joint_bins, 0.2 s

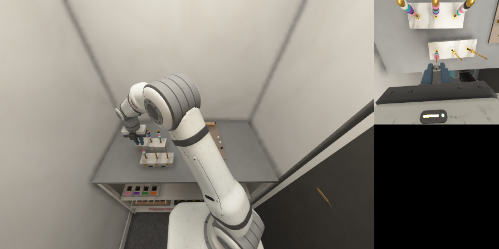R joints -46 32 95 0 53 46, 453 402 1057, 0 0 -100, 0 -100 0, 17. Torso joints 581. Base. Camera 6 148 1617, 72 -2 -69, -3 -100 0

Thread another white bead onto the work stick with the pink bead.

128 131 130 128 123 128 36 128 128 128 128
